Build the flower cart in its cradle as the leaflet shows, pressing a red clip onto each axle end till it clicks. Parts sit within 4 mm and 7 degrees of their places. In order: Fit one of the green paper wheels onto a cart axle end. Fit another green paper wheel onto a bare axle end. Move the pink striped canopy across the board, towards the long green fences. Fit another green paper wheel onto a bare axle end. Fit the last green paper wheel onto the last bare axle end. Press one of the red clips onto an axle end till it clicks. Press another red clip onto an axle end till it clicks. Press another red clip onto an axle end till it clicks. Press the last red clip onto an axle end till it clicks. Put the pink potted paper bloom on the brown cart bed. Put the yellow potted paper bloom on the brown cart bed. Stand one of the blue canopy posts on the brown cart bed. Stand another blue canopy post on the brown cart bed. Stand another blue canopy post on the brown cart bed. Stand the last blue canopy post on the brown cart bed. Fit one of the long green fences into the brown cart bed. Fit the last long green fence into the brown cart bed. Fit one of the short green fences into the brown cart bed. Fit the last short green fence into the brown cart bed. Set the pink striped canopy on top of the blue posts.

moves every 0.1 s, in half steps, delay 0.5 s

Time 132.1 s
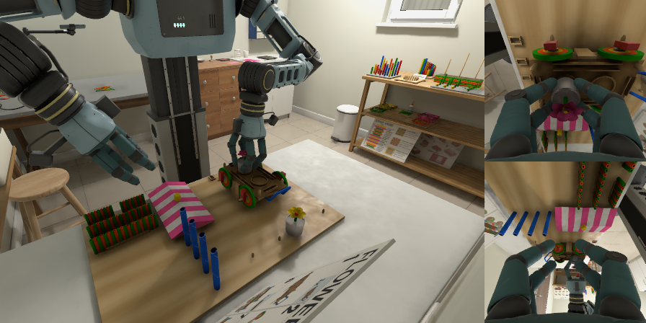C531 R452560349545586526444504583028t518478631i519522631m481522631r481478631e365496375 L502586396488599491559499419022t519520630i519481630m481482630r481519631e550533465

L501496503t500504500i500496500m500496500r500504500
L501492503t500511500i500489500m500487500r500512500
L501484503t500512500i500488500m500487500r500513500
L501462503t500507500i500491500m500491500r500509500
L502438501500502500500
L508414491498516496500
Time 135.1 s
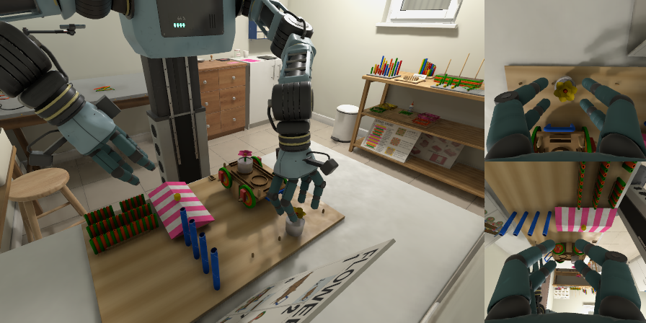C531 R452560349545586526444504582028t518478631i519522631m481522631r481478631e365496375 L530588354512598483419500441048t519532630i519468631m481468631r481532631e533514437

L498540503
hold
hold
L501500505
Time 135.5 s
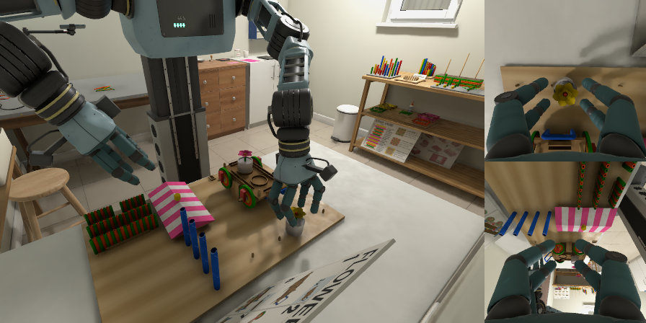C531 R452560349545586526444504583028t518478631i519522631m481522631r481478631e365496375 L530591354512598483419500441048t519532630i519468631m481468631r481532631e530515436

hold
hold
hold
Lt500495500i500506500m500506500r500494500
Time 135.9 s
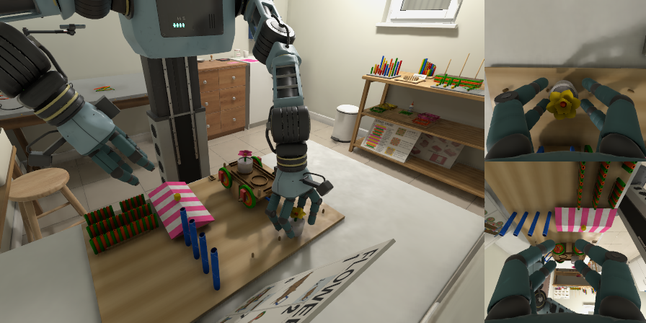C531 R452560348545586526444504583028t518478631i519522631m481522631r481478631e365496375 L529599353512598484419500441048t519532630i519468631m481468631r481532631e521516434

Lt500489500i500512500m500512500r500488500
Lt500489500r500488500
Lt500489500i500511500m500512500r500488500
Lt500498500i500503499m500504499r500496499
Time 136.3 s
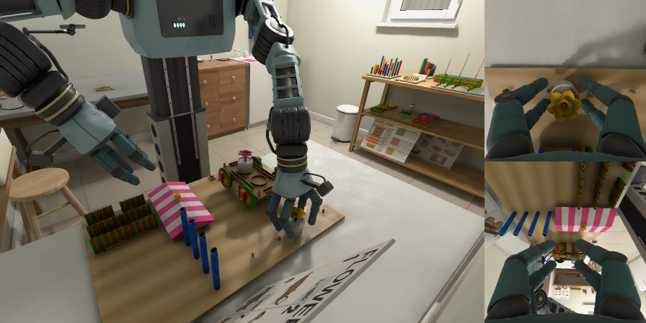C531 R452560349545586526444504582028t518478631i519522631m481522631r481478631e365496375 L530599353512598483419500441048t519532630i519468631m481468631r481532631e520516434

Lt500496499i500507498m500508498r500492498
L500494504t500496498i500508497m500509496r500491496
L499474506t500494498i500509498m500510497r500490497
L499448506
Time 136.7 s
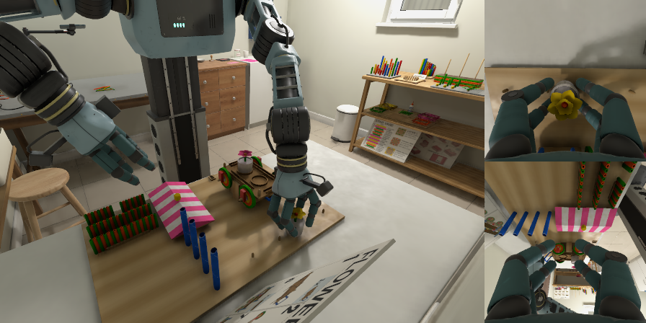C531 R452560349545586526444504583028t518478631i519522631m481522631r481478631e365496375 L530599353512598483419500441028t519521631i519478631m481478631r481522631e520516434

L497406514
L490374526
L475358552e613468539
L457366579e604474548
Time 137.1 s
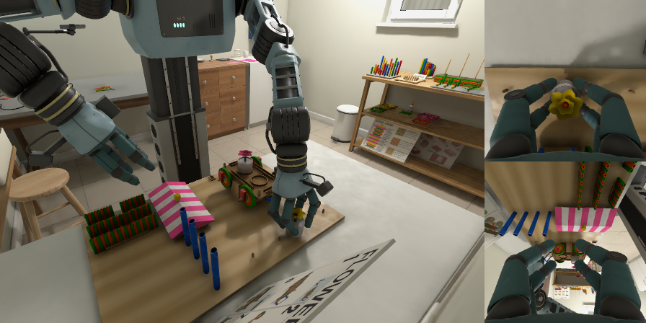C531 R452560348545586526444504583028t518478631i519522631m481522631r481478631e365496375 L530599353512598483419500441022t519519630i519481630m481481631r481519631e520516434

L438404609
L424448629
L421500635503500499500
L427536624
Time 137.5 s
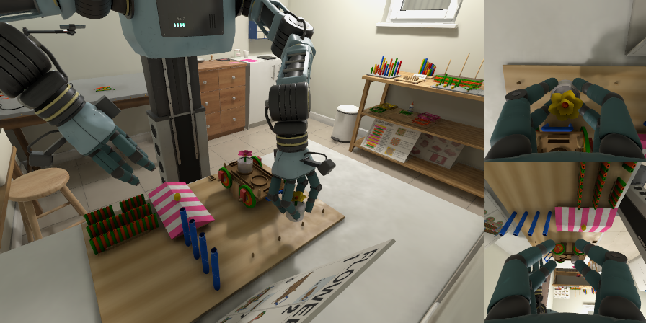C531 R452560348545586526444504582028t518478631i519522631m481522631r481478631e365496375 L528586354512598483419500441020t519518630i519482630m481481630r481519631e533514437

L448556590
L469558554
L487546527
L496530511
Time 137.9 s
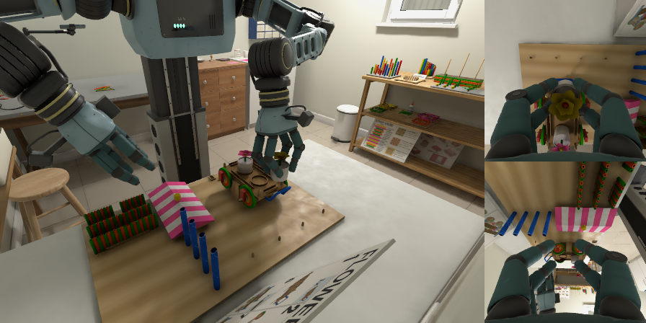C531 R452560349545586526444504582028t518478631i519522631m481522631r481478631e365496376 L519571370512598482419499441020t519518630i519482630m481481630r481519631e549511445

L499516506
hold
hold
hold
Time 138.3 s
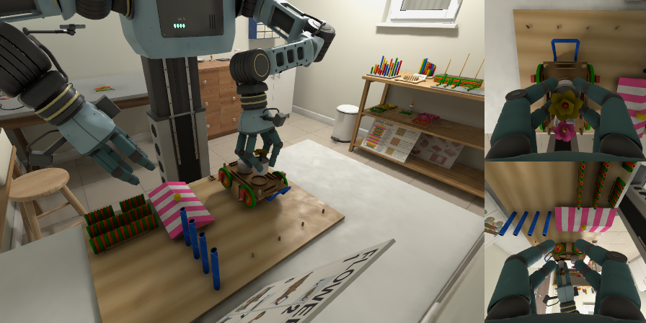C531 R452560349545586526444504583028t518478631i519522631m481522631r481478631e365497375 L511579383513598483419500441020t519518630i519482630m481481630r481519631e553516451

L499500502
hold
hold
hold
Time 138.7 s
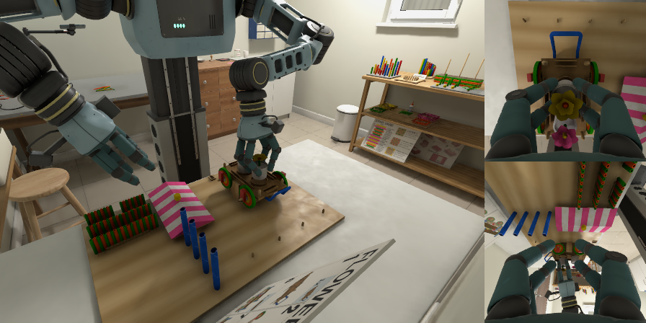C531 R452560349545586526444504582028t518478631i519522631m481522631r481478631e365497375 L511582383513598483419500441020t519518630i519482630m481481630r481519631e552518452

L502504501502500504500
L503510499506500506500
L503514499
L503516499
L502514501
L501514503
hold
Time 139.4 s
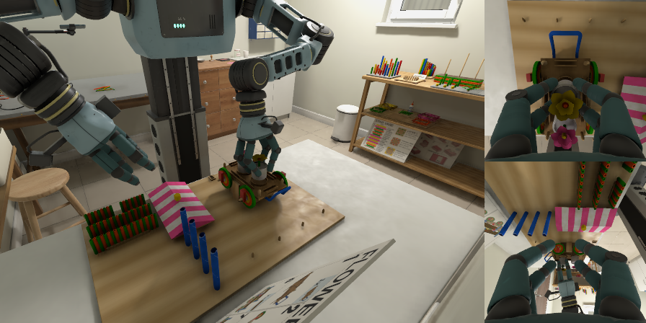C531 R452560348545586526444504583028t518478631i519522631m481522631r481478631e365497375 L511582383512598483419500441020t519518630i519482630m481481630r481519631e552518452

hold
hold
hold
R508502502497492501500t500502499i500496499m500496499r500504499 Lt500498500i500503499m500505499r500495499
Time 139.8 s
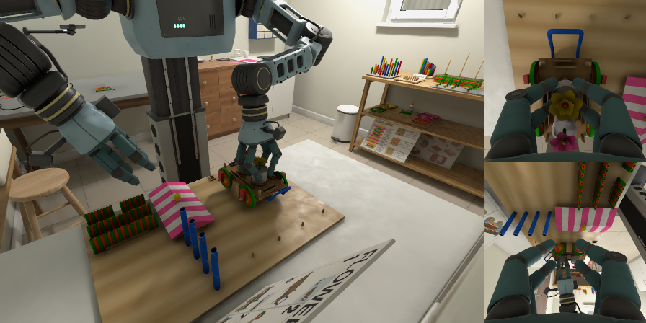C531 R452560348545586526444504583028t518478631i519522631m481522631r481478631e365497375 L511585383510599486419500441020t519518630i519482630m481481630r481519631e551518451

R517506503494484503500t500510497i500485495m500485495r500515495 L501498503t500501500i500499500m500499500r500501500
R523508504492478507500t500504499i500494498m500493498r500506498 Lt500502500i500498500m500498500r500502500
R526510503489476507500t500511497i500483494m500483494r500516494 L501496503t500504500i500496500m500496500r500504500
R526510503489476507500t500497502i500506503m500506503r500494503 L501494503t500507500i500493500m500494500r500506500
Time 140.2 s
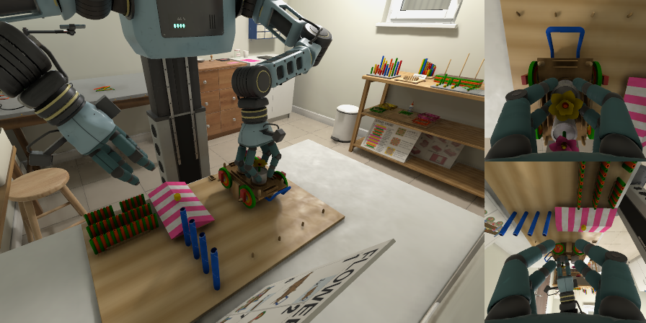C531 R452560349545586526444504583028t518478631i519522631m481522631r481478631e365497375 L511586383510598486419500441020t519518630i519482630m481481630r481519631e551519451

R526510503489474507500i500507503m500507503 L500486504t500507500i500492500m500494500r500507500
R528510504489472507500 L500468504t500504501i500495501r500504500
R530512503488468509500 L500448504t500502501
R533512503488466509500 L503426506
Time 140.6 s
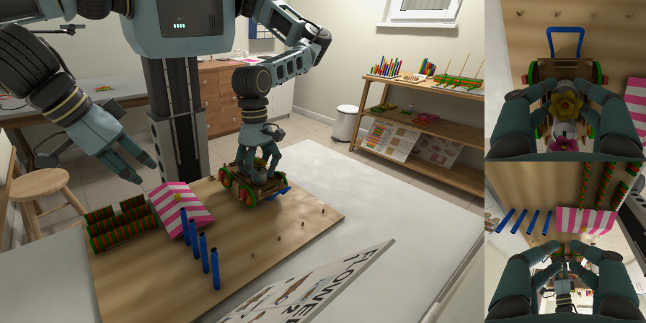C531 R454561349541587527437505578013t518484629i519513628m481513628r481487628e367500374 L511586383510598486419500441023t519520630i519480630m481479631r481521631e551519451

R533512503488464509500 L507414516
R533514503488464509500 L519418539
R533512503488464509500 L531432566
R533512503491466508500 L541452590
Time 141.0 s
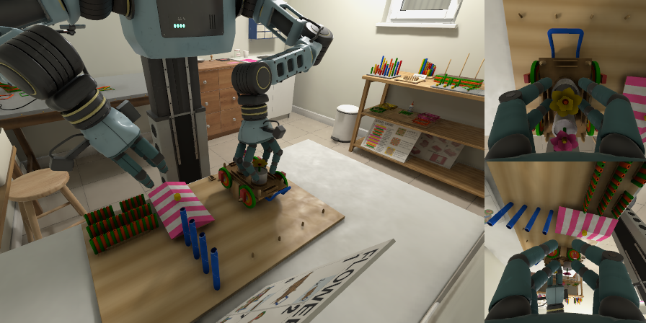C531 R458563349534590527427507568020t518482631i519518631m481518631r481482631e372506372 L511583383510598486419500441037t519527631i519473631m481473631r481527631e551518452

R532512504491466508500 L549468604
R531514502492466509500 L551482608502500501500
R531514502492466509500 L552490610
R530514501494464510500 L552496610
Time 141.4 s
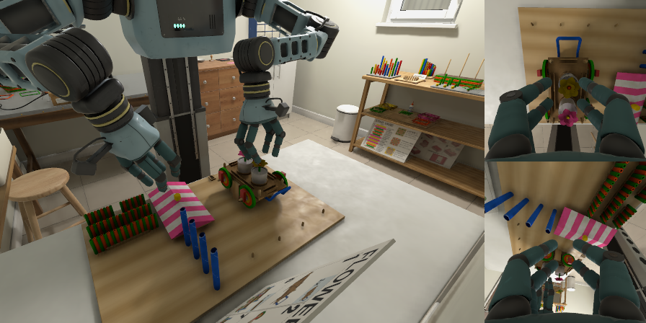C531 R463565348524593527415507552021t518482631i519519631m481519631r481481631e380511368 L512571386510598485419500441038t519527631i519473631m481473631r481527631e555514452

R528512500493466508500 L553500613
R521514500494474506500 L553502613
R512518502 L553506613
R507522504 L551508612
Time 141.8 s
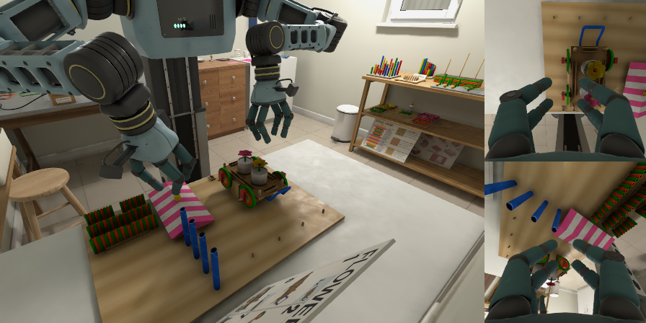C531 R467568348515595527407504535021t518482631i519519631m481519631r481481631e389515366 L520566400510598485419499441038t519527631i519473631m481473631r481527631e564511464

R502522504499496502500 L549512608
R501522503 L544512596
R502520501 L536510578
R500516500500498500500 L524508555
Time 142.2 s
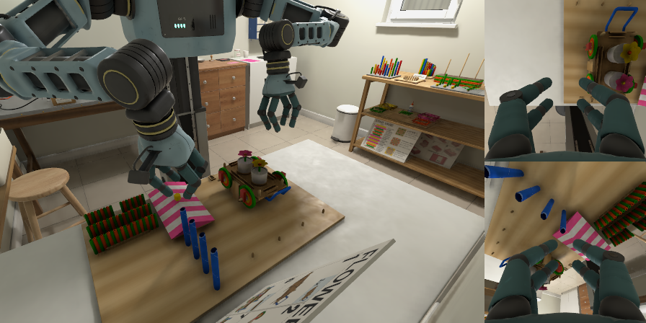C531 R471570348507596526402501520021t518482631i519519631m481519631r481481631e397517364 L527566415510598485419499441038t519527631i519473631m481473631r481527631e571509481

R500510500 L514504531
hold
hold
hold
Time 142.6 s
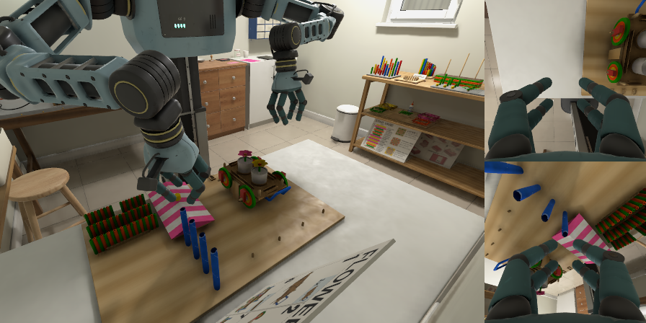C531 R472573348505596526401500517021t518482631i519519631m481519631r481481631e399518364 L535567431510598485419499441038t519527631i519473631m481473631r481527631e574504501

hold
hold
hold
R497498501 L497498501
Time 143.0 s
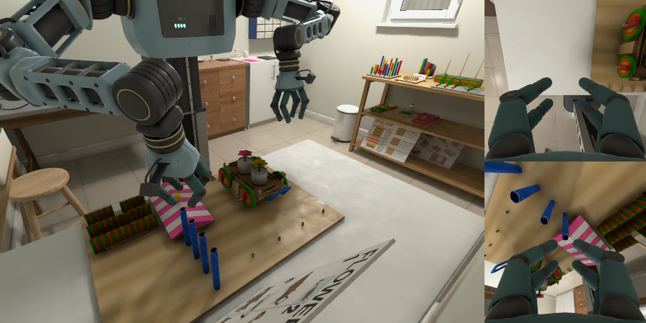C531 R472575348504596526401500516021t518482631i519519631m481519631r481481631e400519364 L538568438510599486419499441038t519527631i519473631m481473631r481527631e573502510

hold
hold
R497500501 L497500501
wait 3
R497512501
R497524501
R497532501
R496530502
R498520503498500499500
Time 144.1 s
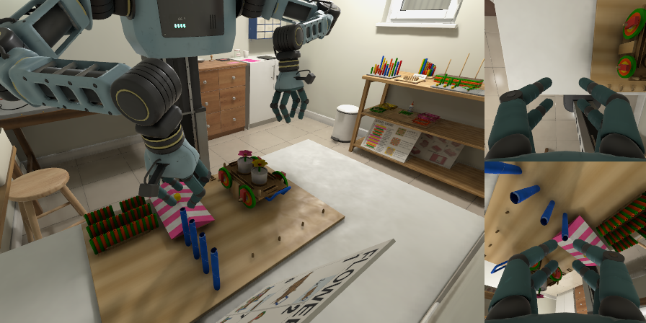C531 R472575348504596526401500516021t518482631i519519631m481519631r481481631e399519364 L538568438510599486419500441038t519527631i519473631m481473631r481527631e573502509

hold
R499504502
hold
hold
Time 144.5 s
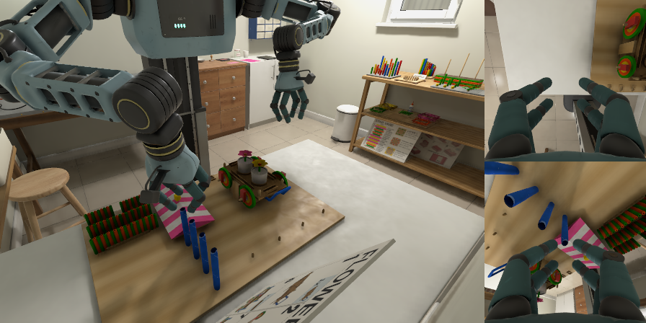C531 R472579348504596526401500516021t518482631i519519631m481519631r481481631e400519365 L538568438510599486419500441038t519527631i519473631m481473631r481527631e573502509

hold
Rt500505500i500495500m500495500r500505500
hold
Rm500495500r500505500
Rt500505500i500495500m500495500r500505500
